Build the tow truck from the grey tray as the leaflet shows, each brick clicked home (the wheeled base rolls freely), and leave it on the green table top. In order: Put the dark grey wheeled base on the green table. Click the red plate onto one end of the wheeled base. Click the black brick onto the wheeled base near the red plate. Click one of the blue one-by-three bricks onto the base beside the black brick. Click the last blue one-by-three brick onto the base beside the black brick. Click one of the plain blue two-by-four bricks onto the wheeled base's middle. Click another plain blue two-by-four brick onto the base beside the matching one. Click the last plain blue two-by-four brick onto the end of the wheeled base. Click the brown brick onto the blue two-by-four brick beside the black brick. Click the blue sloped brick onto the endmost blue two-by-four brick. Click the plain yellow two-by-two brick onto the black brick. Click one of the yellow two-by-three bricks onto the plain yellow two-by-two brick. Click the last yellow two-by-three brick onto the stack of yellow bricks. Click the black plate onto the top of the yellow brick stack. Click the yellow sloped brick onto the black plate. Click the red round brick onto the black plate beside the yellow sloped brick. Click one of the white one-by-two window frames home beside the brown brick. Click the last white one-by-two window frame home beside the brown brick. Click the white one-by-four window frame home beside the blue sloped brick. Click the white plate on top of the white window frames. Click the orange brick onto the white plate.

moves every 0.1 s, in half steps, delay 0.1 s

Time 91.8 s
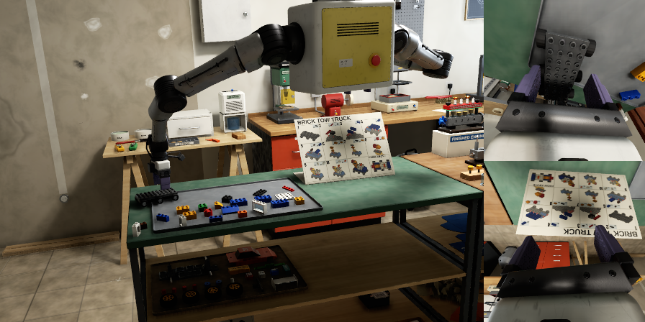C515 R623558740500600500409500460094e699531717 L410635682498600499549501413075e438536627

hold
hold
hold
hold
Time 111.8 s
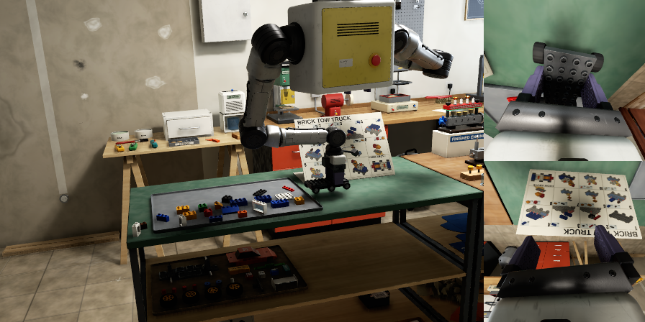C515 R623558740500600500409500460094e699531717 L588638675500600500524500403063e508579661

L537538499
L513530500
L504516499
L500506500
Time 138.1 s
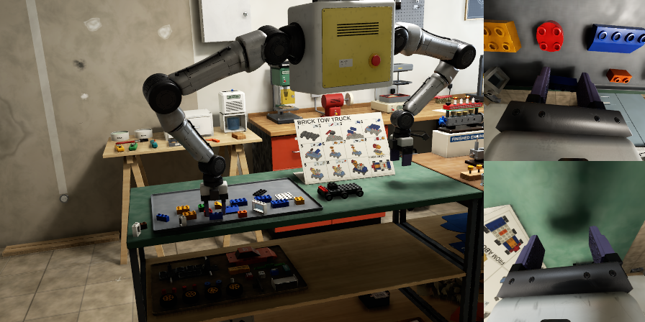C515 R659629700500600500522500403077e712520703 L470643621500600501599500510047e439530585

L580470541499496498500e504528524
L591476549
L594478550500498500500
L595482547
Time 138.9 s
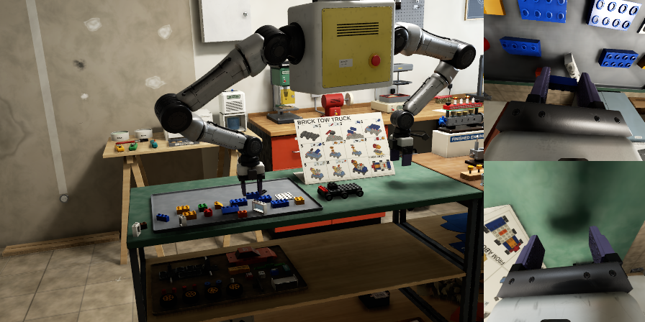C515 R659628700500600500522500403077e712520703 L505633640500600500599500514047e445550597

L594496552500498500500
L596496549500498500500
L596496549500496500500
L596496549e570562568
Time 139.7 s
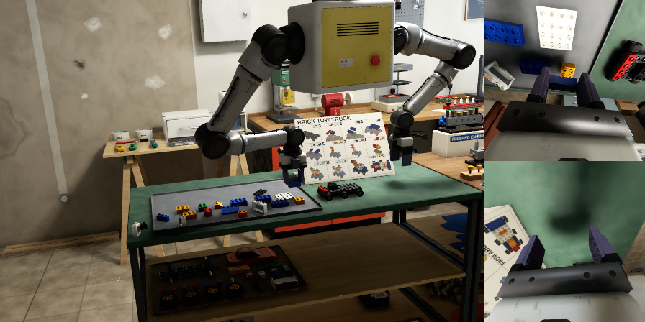C515 R659628700500600500522500403077e712520703 L545631662500600500598500518047e473578624

L596496549500498500500e587530562
L594496550500496500500e588522558
L594496550
L583502543
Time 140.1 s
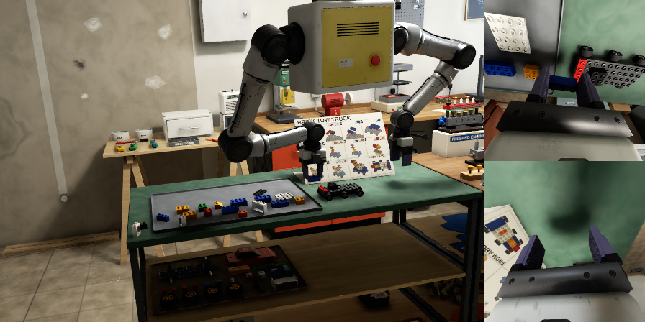C515 R659628700500600500522500403077e712520703 L565630672500600500598501521047e492585637

L563512534501498497500
L540518521
L518520509
L505516503
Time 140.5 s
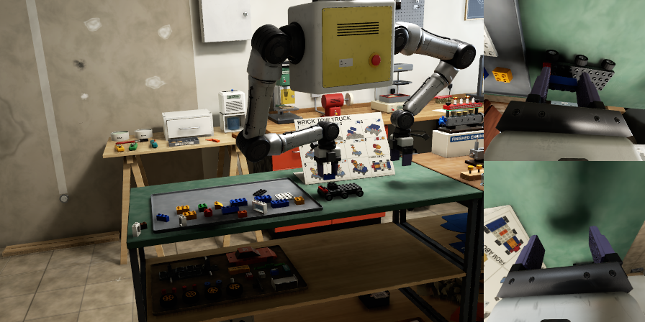C515 R659628700500600500522500403077e712520703 L580632680500600500598500522047e506587643

hold
hold
hold
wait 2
L494510500
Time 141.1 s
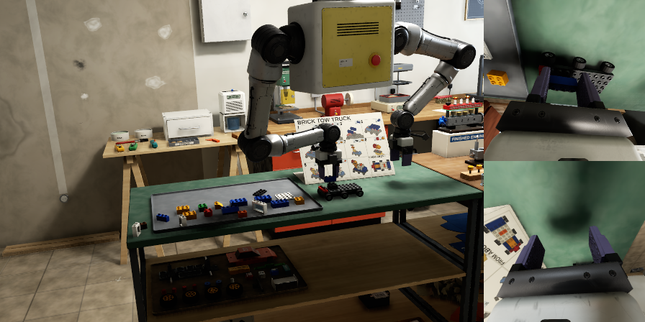C515 R659628700500600500522500403077e712520703 L580634680501600500598499522047e507587643

L490518501500498500500
L489520499
L495516497
L499512498
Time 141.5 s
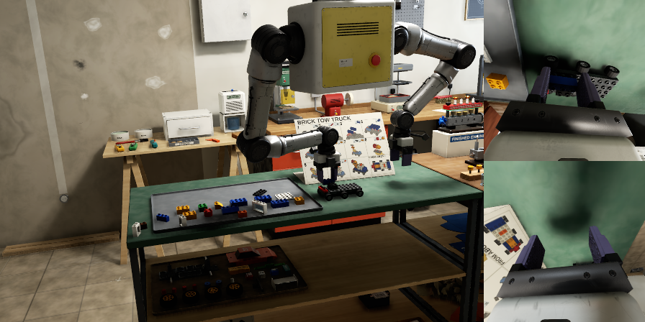C515 R659629700500600500522500403077e712520703 L578637680500600500597500523047e506587642

L499508498
L500504500
L500504500
L500506500
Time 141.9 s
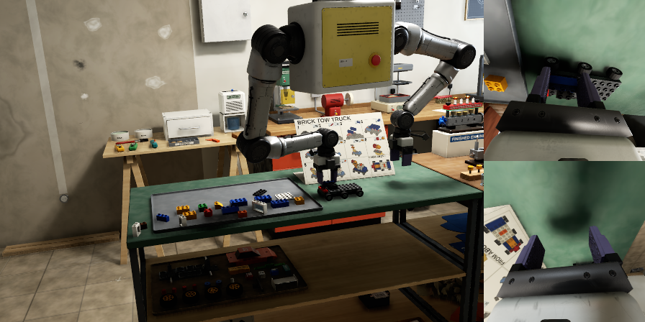C515 R659628700500600500522500403077e712520703 L578639680501600500597499523047e506588641

L497506499
L497508499499500503500
L497512499
L499514498
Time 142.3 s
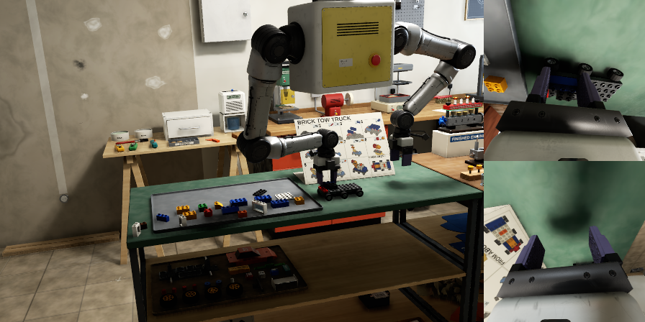C515 R659629700500600500522500403077e712520703 L578640680500600500597500523047e506588641

L497512497e497500503
hold
hold
L499508498
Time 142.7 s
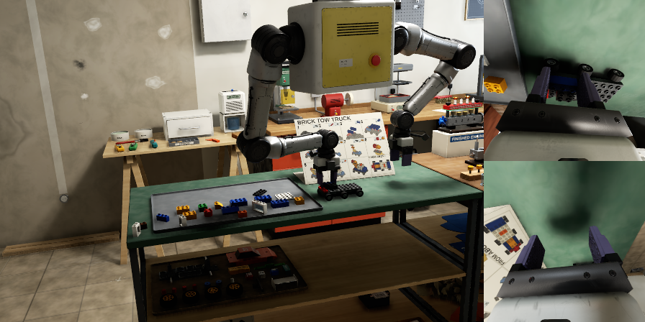C515 R659629700500600500522500403077e712520703 L578640680500600500597500523047e506588642

L499504498
L500502500
L500500500500500500500
hold
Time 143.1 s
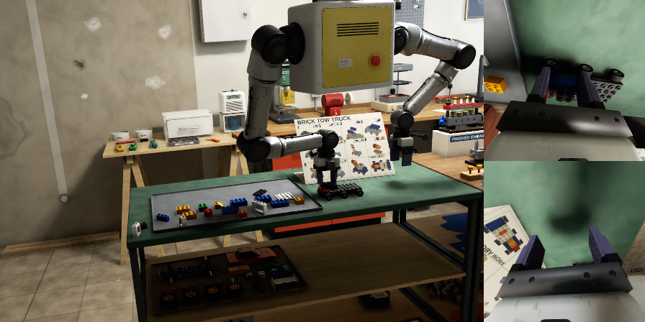C515 R659629700500600500522500403077e712520703 L578640680500600500597500523047e506588642

hold
L502500499500500500510
L502500499500500500506
hold
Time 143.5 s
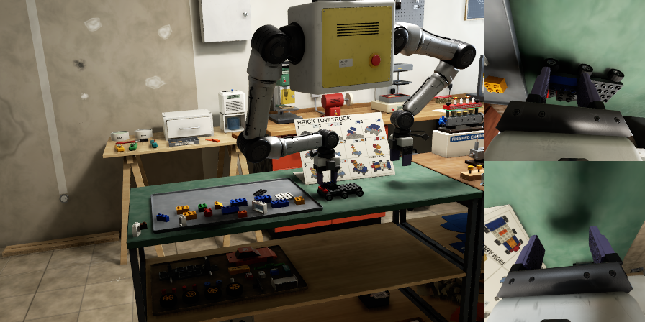C515 R659628700500600500522500403077e712520703 L578640680500600500597500523047e506588642

hold
hold
hold
L498492501
L498478501
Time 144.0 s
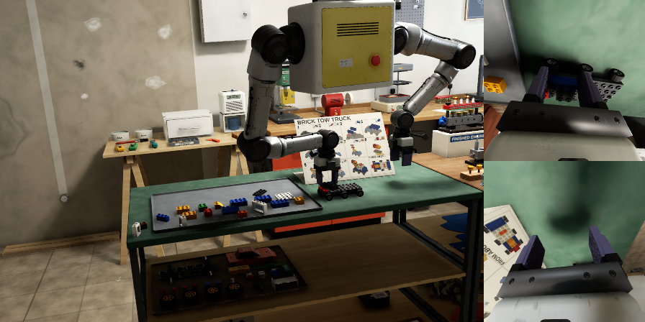C515 R659628700500600500522500403077e712520703 L578640679500600500597500523053e506588642

L486466496500502500500
L463464489500504500500
L434474479500508500500
L411490472500512500500e412480476
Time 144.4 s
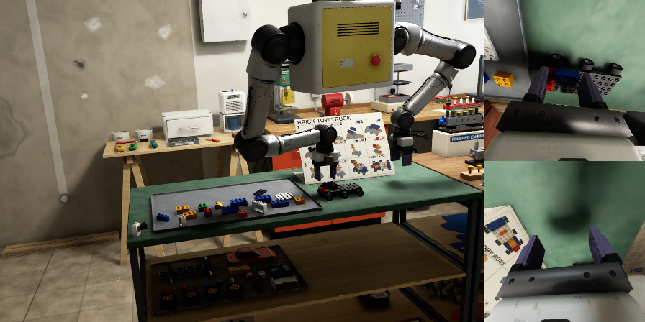C515 R659628700500600500522500403077e712520703 L575634678500600500598500521053e502587642

L398500470500514500506e400472469
L393502469500514500500e400466463
L397502466500516500500e404462457
L397500468500516500500e408456456
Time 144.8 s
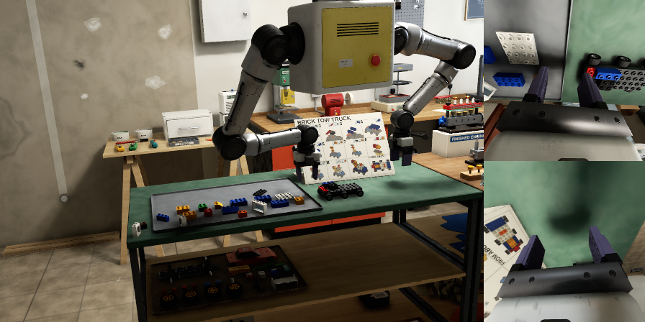C515 R659628700500600500522500403077e712520703 L555633672500600500599500512053e482581635

L395500468500514500500e414450454
L395502468500514500500e417444451
L397502468500514500500e423440449
L397502468500514500500e429438449
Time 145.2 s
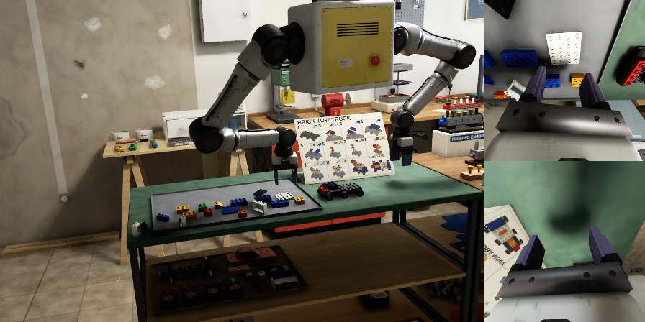C515 R659628700500600500522500403077e712520703 L533633665500600500600500501059e463571625

L395500468500514500500e435434447
L395500467498514501500e441430447
L395502468498514501500e448430449
L397504468500514500500e455432451
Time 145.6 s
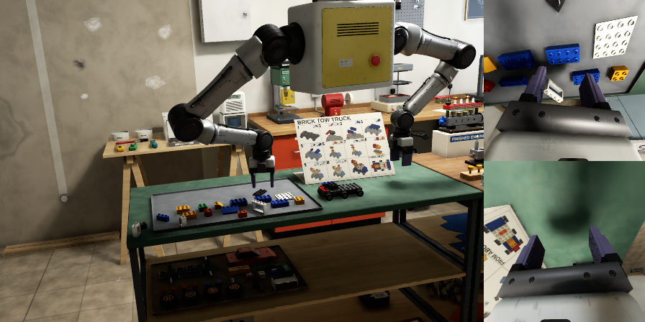C515 R659628700500600500522500403077e712520703 L511633658500600500600500490059e449557613

L397506468501514502500
L395506468501514502500
L397508468500514500500
L397510468500514500500
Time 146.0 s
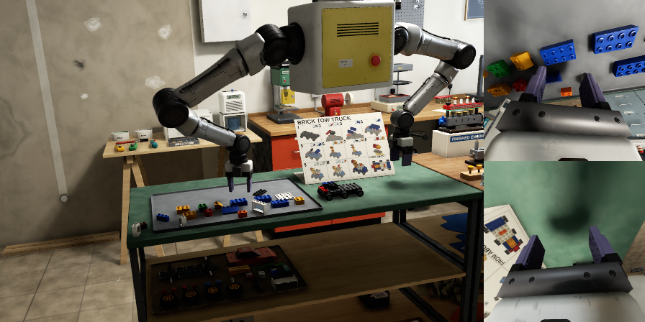C515 R659628700500600500522500403077e712520703 L489634651500600500598500480059e441543603

L397510468500516500500
L395508468500516500500
L395508468500514500500
L397508468500514500500
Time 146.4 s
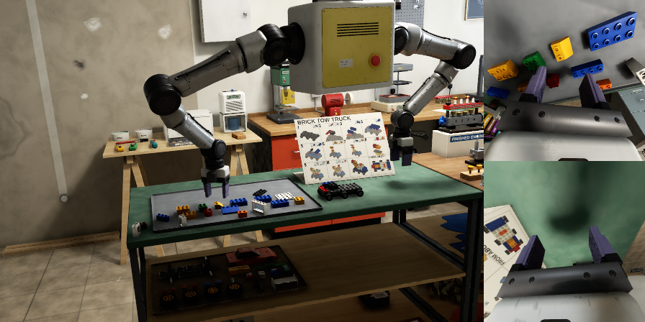C515 R659628700500600500522500403077e712520703 L467636644500600500595500469059e437531595

L397508468500514500500
L397508468500514500500
L397508468500514500500
L397508468501514502500
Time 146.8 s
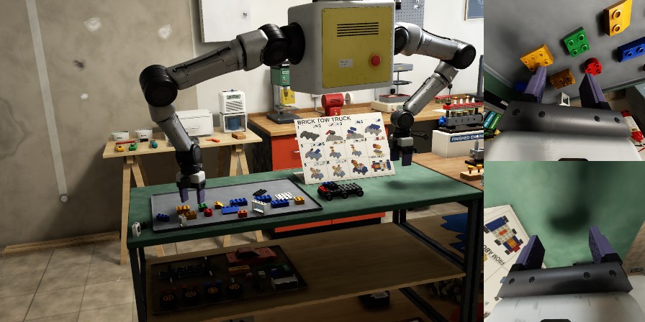C515 R659628700500600500522500403077e712520703 L444638637501600500591499459059e436525591

L409508472501514502500e497488503
L426510478500512500500
L448512487500508500500
L472514490
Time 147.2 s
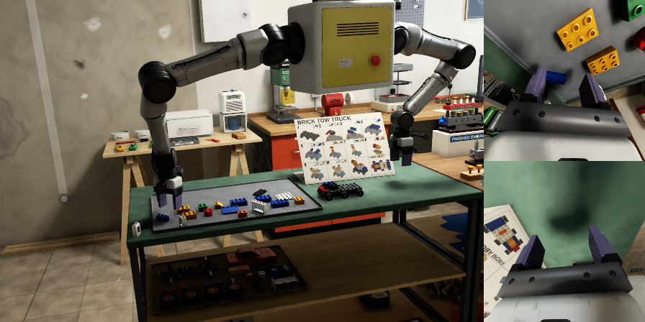C515 R659628700500600500522500403077e712520703 L425639631500600500587500451059e435523591

L488510495500502500500
hold
hold
L500500500
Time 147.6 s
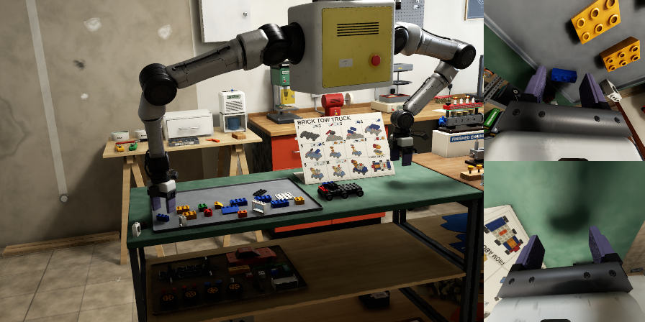C515 R659628700500600500522500403077e712520703 L421641630501600500586500449059e435524592

hold
hold
L502516499
L504528499
L506524500
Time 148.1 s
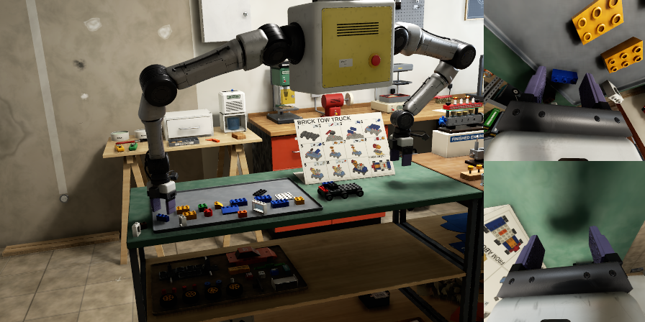C515 R659629700500600500522500403077e712520703 L421643630500600500586500449059e436525592

L502510499
L498508501
L500510500
hold
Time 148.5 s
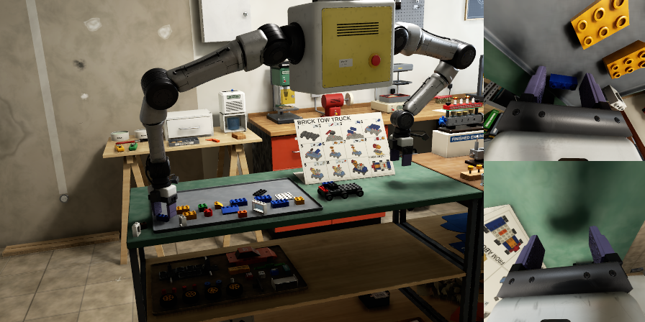C515 R659629700500600500522500403077e712520703 L421646630500600500586500449059e436528594

L500502500
hold
L500500500498500501460
L500500500500500500460
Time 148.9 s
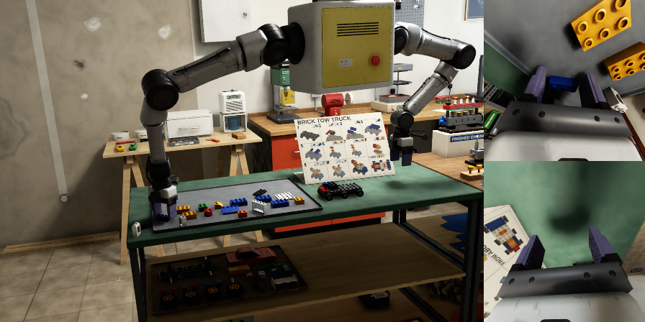C515 R659629700500600500522500403077e712520703 L422647630500600500586500449059e436529594

L500500500500500500460
L499500498500500500460
L500500500500500500460
L500500500500500500490
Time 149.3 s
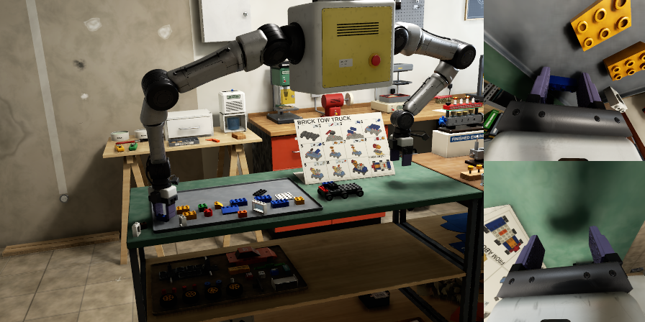C515 R659628700500600500522500403077e712520703 L422647630500600500586500449047e436529594

L500492500500502500490
L503478501500502500490
L516466503500506500500
L540464508500516500500
L565468513500528500500
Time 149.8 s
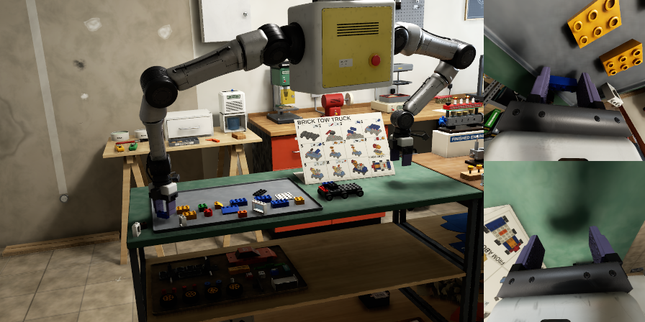C515 R659629700500600500522500403077e712520703 L423643630500600500585500447047e436526592

L583476516500536500500
L592484517500538500500
L596490518500538500500
L596492518500540500500
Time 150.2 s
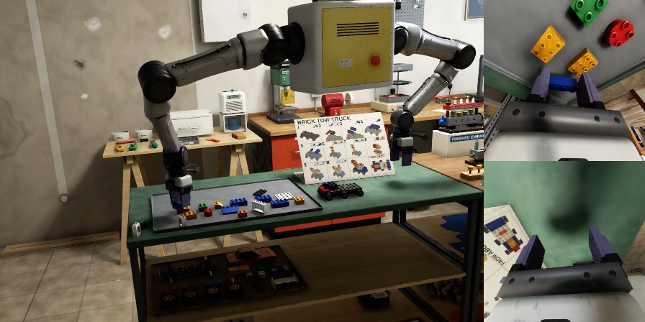C515 R659629700500600500522500403077e712520703 L439637633500600500570500429047e435522590

L596492518499540498500
L593494516499538498500
L593494516500538500500
L593492516500540500500e503528528
